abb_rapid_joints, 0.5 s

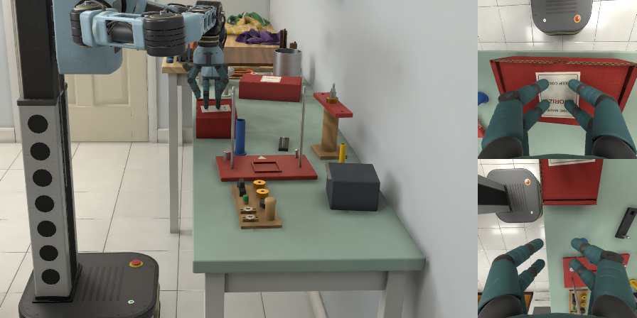R joints 94 51 -89 125 94 -91 76, 377 -147 164, 0 0 -100, 100 -2 0, 40, tips 18 -28 131, 19 28 131, -19 28 131, -19 -28 131. L joints 71 30 -82 111 75 -88 -12, 396 34 82, 0 -10 -99, 2 99 -10, 27, tips 19 23 132, 19 -20 132, -19 -20 132, -19 19 132. Torso joints 655. Base. Camera 308 -1964 644, 8 93 -35, 100 -8 2
T_ROB_R: MoveAbsJ [93.6,50.9,-89.4,125.1,93.6,-91.3,75.5], vmax, fine, tool0;
T_ROB_R: g_MoveTo 39.5;
T_ROB_R: Set_thumb [18.3,-27.8,130.7];
T_ROB_R: Set_index [18.6,27.9,131.0];
T_ROB_R: Set_middle [-18.6,27.8,131.3];
T_ROB_R: Set_ring [-18.6,-28.1,131.1];
T_ROB_L: MoveAbsJ [71.2,30.4,-81.9,111.1,75.2,-88.4,-12.3], vmax, fine, tool0;
T_ROB_L: g_MoveTo 27.5;
T_ROB_L: Set_thumb [18.6,23.4,131.9];
T_ROB_L: Set_index [18.6,-20.2,131.6];
T_ROB_L: Set_middle [-18.6,-19.8,131.6];
T_ROB_L: Set_ring [-18.6,18.9,131.7];
Set_torso [655.2];
Set_base [0.0,0.0,0.0];

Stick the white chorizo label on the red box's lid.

T_ROB_R: MoveAbsJ [93.6,50.9,-89.3,125.4,93.6,-91.3,75.8], vmax, fine, tool0;
T_ROB_R: g_MoveTo 39.4;
T_ROB_R: Set_index [18.6,28.0,130.9];
T_ROB_R: Set_middle [-18.6,27.6,131.2];
T_ROB_R: Set_ring [-18.6,-28.1,131.0];
T_ROB_L: MoveAbsJ [75.6,39.6,-76.1,120.1,80.8,-94.3,-13.0], vmax, fine, tool0;
T_ROB_L: g_MoveTo 40.9;
T_ROB_L: Set_thumb [18.6,29.1,131.1];
T_ROB_L: Set_index [18.6,-28.2,131.6];
T_ROB_L: Set_middle [-18.6,-27.9,131.3];
T_ROB_L: Set_ring [-18.6,28.3,131.3];
